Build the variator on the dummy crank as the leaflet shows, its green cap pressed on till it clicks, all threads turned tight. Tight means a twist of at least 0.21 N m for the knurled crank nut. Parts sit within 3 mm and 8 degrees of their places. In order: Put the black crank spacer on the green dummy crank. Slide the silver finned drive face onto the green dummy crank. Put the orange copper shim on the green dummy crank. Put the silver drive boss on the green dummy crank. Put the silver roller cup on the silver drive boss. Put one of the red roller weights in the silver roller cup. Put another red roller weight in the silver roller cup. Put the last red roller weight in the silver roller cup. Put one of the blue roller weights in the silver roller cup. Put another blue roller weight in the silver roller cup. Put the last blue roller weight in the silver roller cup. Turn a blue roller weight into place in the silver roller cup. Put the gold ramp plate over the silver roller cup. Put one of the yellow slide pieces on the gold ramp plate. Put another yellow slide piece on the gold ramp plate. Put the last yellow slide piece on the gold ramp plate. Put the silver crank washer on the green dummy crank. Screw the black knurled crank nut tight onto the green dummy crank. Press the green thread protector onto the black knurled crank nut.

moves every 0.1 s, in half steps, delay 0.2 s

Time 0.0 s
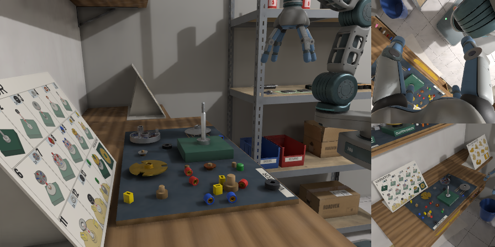C513 R585501491500600500525500403161t500407658i593500658m500593658r407500658e649465507

hold
R500494500
R500480500e500482500
R500464500e500464500
R500454500e500454500
R500454500e500456500
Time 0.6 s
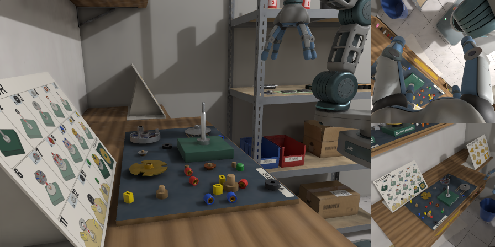C513 R585498491500600500525500403161t500407658i593500658m500593658r407500658e649464507

R500460500e500458500
R500474500e503466501
hold
hold
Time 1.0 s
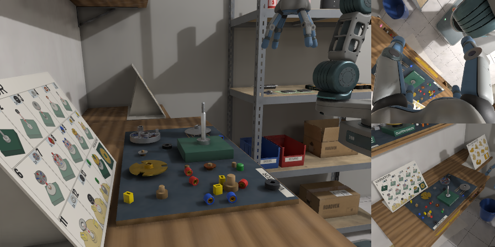C513 R585489491500600500525500403161t500407658i593500658m500593658r407500658e649455507

hold
hold
hold
B502500500
B510500500
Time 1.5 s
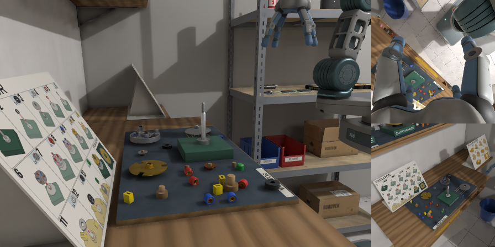C513 R585488491500600500525500403161t500407658i593500658m500593658r407500658e649453507

B522500500
B535500499
B545500499
B553500499
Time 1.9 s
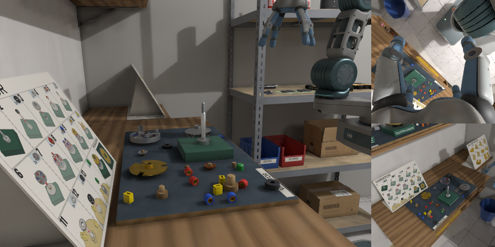C513 R581488490500600500525500403161t500407658i593500658m500593658r407500658e644453506

B558500499
B560500499
B560500499
B556500499
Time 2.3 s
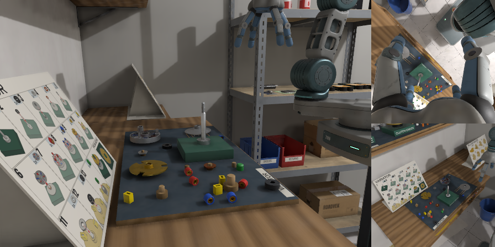C513 R559488484500600500525500403161t500407658i593500658m500593658r407500658e622453500

B549500499
B540500499
B530500500
B517500500
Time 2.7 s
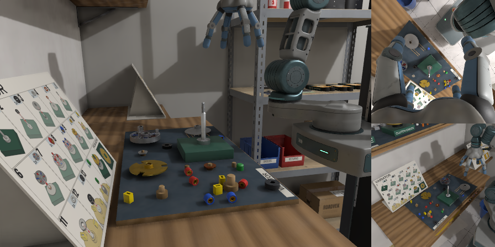C513 R534488478500600500525500403161t500407658i593500658m500593658r407500658e598453494

hold
hold
hold
hold
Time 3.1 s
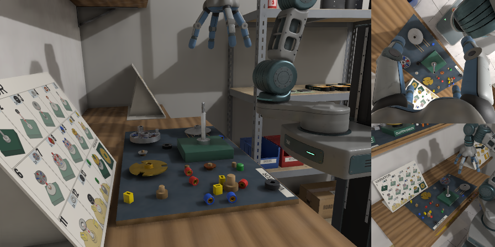C513 R526488476500600500525500403161t500407658i593500658m500593658r407500658e590452492

hold
hold
R492512498500502500500t500509500i491500500m500491500r509500500
R483526494500506500500t500512500i488500500m500488500r512500500
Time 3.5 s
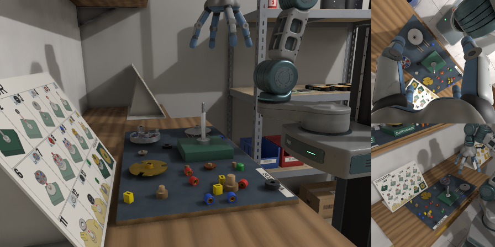C513 R526488476500600500525500403161t500407658i593500658m500593658r407500658e590453492

R472540488500512500500t500511500i489500500m500489500r511500500
R464552486500518500500t500511499i490500499m500490499r510500499
R455566482500526500500t500511500i489500500m500489500r511500500
R450574480500534500500t500511500i489500500m500489500r511500500
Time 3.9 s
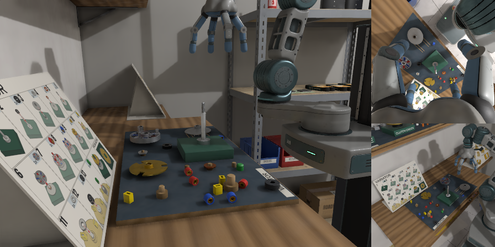C513 R523493475500600500520500402146t500418658i583500658m500583658r417500658e589452492

R450576480501538502500t500512500i489500500m500489500r511500500
R451574482499540503500t500511500i489500500m500489500r511500500
R448576481499544503500t500511500i489500500m500489500r511500500
R444580479498548501500t500512500i489500500m500489500r511500500
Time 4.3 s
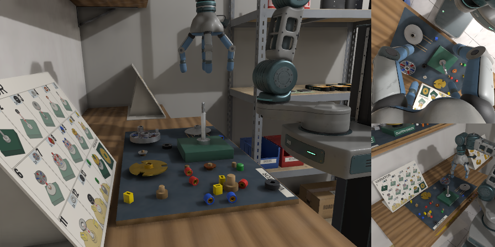C513 R514506472501600500501500400124t500429658i572500658m500572658r428500658e582451488

R446578478500546500500t500512500i489500500m500489500r511500500
R450574480501544502500t500512500i489500500m500489500r511500500
R448576481501546502500t500512500i488500500m500488500r512500500
R447578480499546503500t500512500i488500500m500488500r512500500
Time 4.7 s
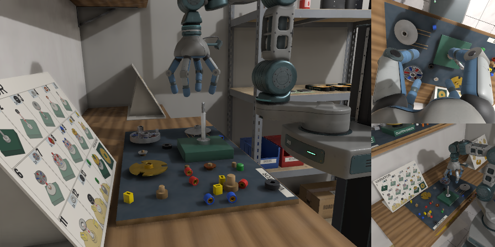C513 R501525467501600500464500407094t500446658i558500658m500558658r442500658e570450483

R450576480499540503500t500513500i487500500m500487500r513500500
R455568482499532503500t500513500i487500500m500487500r513500500
R459564484501526502500t500513500i487500500m500487500r513500500
R463560487501522502500t500513500i487500500m500487500r513500500
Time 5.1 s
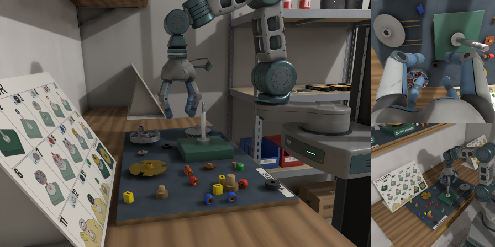C513 R491542463501600500437501423065t500461658i545500658m500545658r455500658e556451477

R471548489499516503500t500506500i487500500m500487500r513500500
R482534492499510503500t500506499i488500499m500488499r512500499
R491522496t500508497i489500496m500489496r511500496
R496512498500502500500t500503500i495500500m500495500r505500500
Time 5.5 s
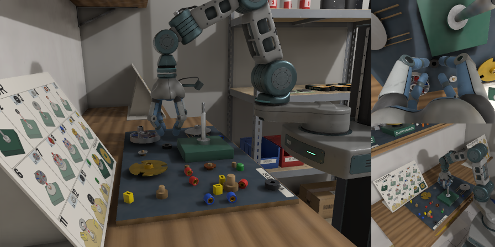C513 R483554460501600500425501434035t500476658i530500658m500530658r470500658e545455473

R500506500t500506498i490500496m500490496r510500496
Rt500497501i501500501m500501501r499500501
Ri502500501m500502501r498500501
hold
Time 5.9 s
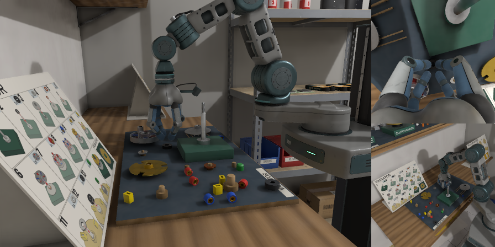C513 R482558459501600500423500436020t500481657i520500656m500520656r480500656e542456472

hold
R498512501
R498526504
R499528503
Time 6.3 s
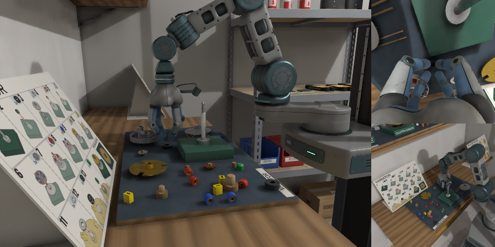C513 R482558459500600500423500436024t500478657i521500657m500521657r479500657e542456472

R500524500
hold
R500504500
hold
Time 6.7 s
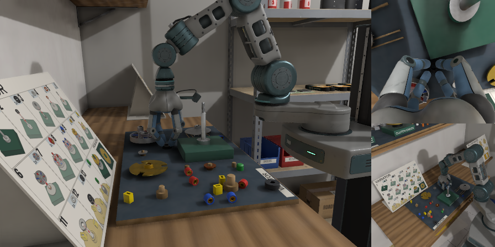C513 R482563460500600500423500436024t500478657i521500657m500521657r479500657e540457472

hold
hold
Rt500504500i496500500m500496500r504500500
hold
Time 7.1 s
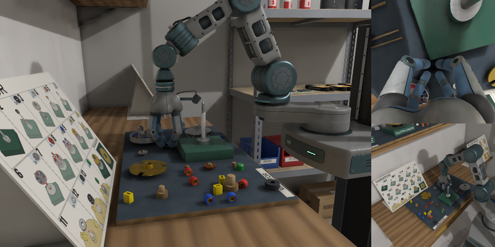C513 R481563460500600500423500436024t500478657i521500657m500521657r479500657e539457472

Rt500504500i495500500m500495500r505500500
Rt500504498i493500496m500493496r507500496
Ri493500496m500493496r507500496
Rt500505498i491500496m500491496r509500496
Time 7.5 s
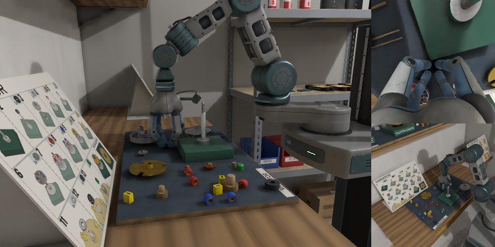C513 R482563460500600500423500436019t500481657i519500658m500519658r481500658e539457472

Rt500504498i492500497m500493497r508500497
R500502500t500505499i491500497m500492497r509500497
Rt500506498i490500496m500491496r510500496
R500500500t500506497i489500495m500489495r511500495
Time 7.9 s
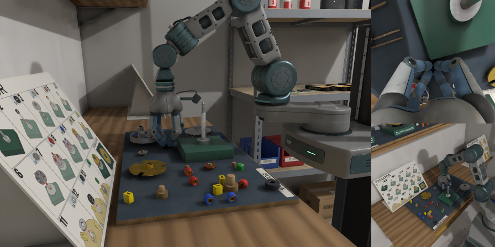C513 R481563460500600500423500436012t500484656i516500656m500515656r485500656e539457472

R500486500t500507496i488500493m500488494r512500493
R503466498t500508496i487500493m500487493r513500493
R514438492500504500500t500508496i486500492m500486493r514500492
R529418486500510500500t500509496i485500492m500485492r515500492
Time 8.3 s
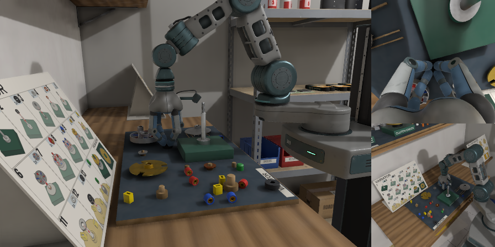C513 R482562460501600500423501436011t500485656i515500656m500514656r485500656e540457472

R542408481500514500500t500510495i484500491m500484491r516500491
R552404478500518500500i483500490m500483490r517500490
R557404475500520500500t500511494i481500489m500482489r519500489
R559408474499520498500t500512493i480500488m500481488r520500488
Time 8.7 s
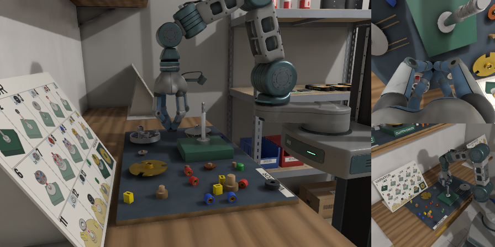C513 R487546457500600500419500441011t500485656i515500656m500514656r485500656e552452472

R562418472501518497500t500513493m500480488e561496511
R564434471501516497500i478500487m500479487r522500487
R559462474499512498500t500514492i477500486m500478486r523500486
R547488478499506498500t500515492i476500485m500477485r524500485
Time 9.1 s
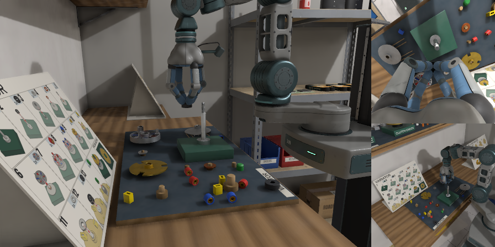C513 R499527452499600500412500453011t500485656i515500656m500514656r485500656e567450474

R529504486t500516491i475500484m500476484r525500484
R512506493t500516490i474500483m500475483r526500483
R503504498t500517490i473500482m500474482r527500482
Rt500518489i472500481m500473481r528500481
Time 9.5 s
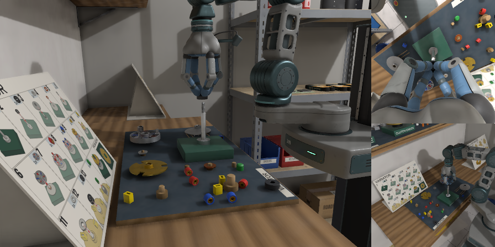C513 R509522447500600500409500458011t500485656i515500656m500514656r485500656e576451476

Ri471500480m500472480r529500480
R500500500t500519488i470500479m500471479r530500479
Ri469500478m500470478r531500478
Rt500520487i468500477m500469477r532500477
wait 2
R500504500
R497508499
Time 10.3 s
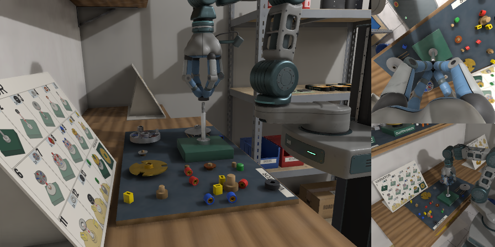C513 R510523447500600500409500458011t500485656i515500656m500514656r485500656e576451476

R497520499
R500532500
R500544500
R500554500
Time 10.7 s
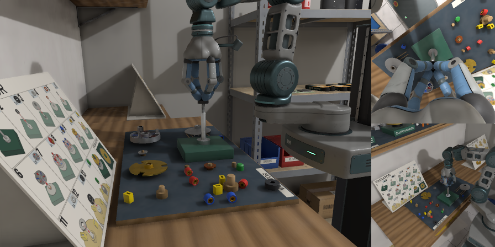C513 R510525447500600500409500458011t500485656i515500656m500514656r485500656e575451476

R500558500
R500558500
R500556500
R500558500
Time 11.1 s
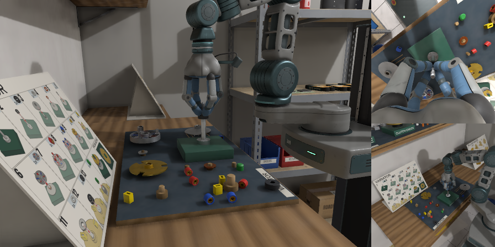C513 R510538447500600500409500458011t500485656i515500656m500514656r485500656e573450475

R500556500
R500550500
R500534500
R500520500
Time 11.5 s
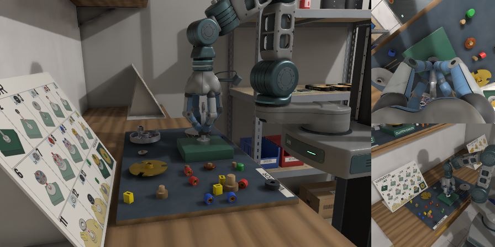C513 R510549447500600500409500458011t500485656i515500656m500514656r485500656e568450473

R500510500
hold
hold
Rt500518489i472500480m500472480r528500480
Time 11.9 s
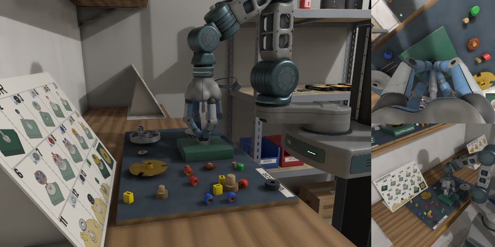C513 R510552447500600500409500458011t500485656i515500656m500514656r485500656e566450472

Rt500506495i487500491m500488491r513500491
Rt500492500i506500499m500507499r494500499
Rt500487502i514500502m500514502r486500502
Rt500485503i516500503m500516503r484500503
Rt500491502i515500503m500512503r484500504
Rt500498501i505500501m500504501r494500501
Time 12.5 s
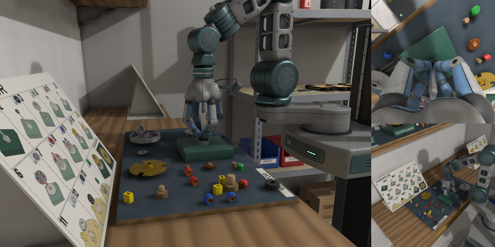C513 R510553447500600500409500458021t500479655i518500655m500518655r483500654e566450472

Rr499500500
R500490500t500501500i498500500r502500500
R500474500
R500452500
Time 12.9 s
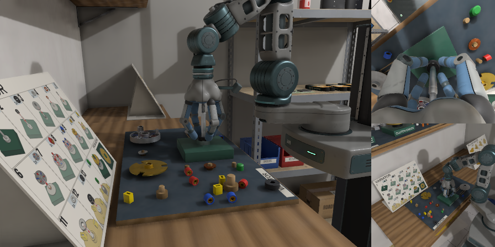C513 R510553447500600500409500458039t500471658i530500658m500529658r469500658e566450472

R500428500
R500412500
R500408500
R498416517502504499500
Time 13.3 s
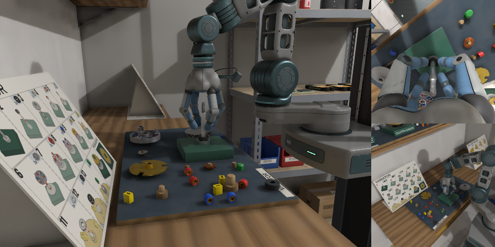C513 R510544447500600500409500458038t500471657i529500658m500529658r471500658e571450474

R496432546502510499500
R496460578501520497500
R495494600501530497500
R494528607503538498500
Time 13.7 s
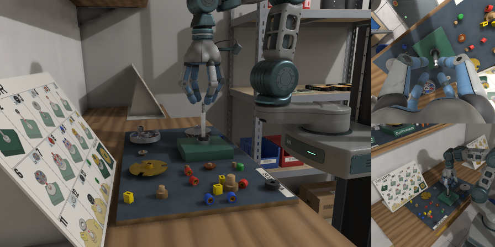C513 R509526451500600500408500461038t500471657i529500658m500529658r471500658e576451476

R495552604503544498500
R495564601502546496500
R495568600502546496500
R495568597502542499500e466498526
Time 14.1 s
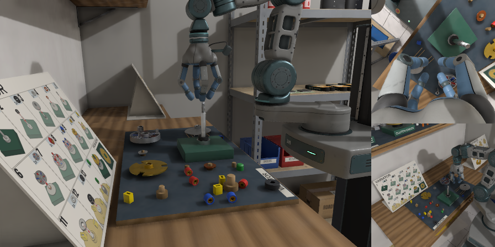C513 R508530473502600501401502486038t500471657i529500658m500529658r471500658e578451480

R497566592502536499500
R498558577502528499500
R498548557502520499500
R498536533
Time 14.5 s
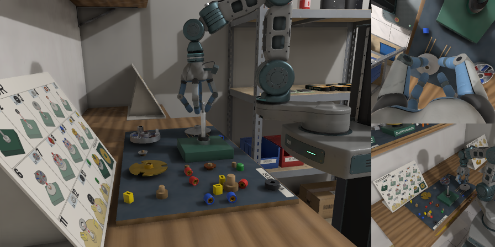C513 R508544493505600500402504517038t500471657i529500658m500529658r471500658e570450485

R500524516501504502500
R498512505
R500504500
hold
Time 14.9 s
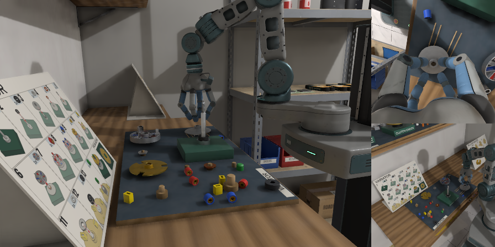C513 R507552502505600500404505526038t500471657i529500658m500529658r471500658e565451488

hold
hold
hold
R500518500
R500534500501500502500
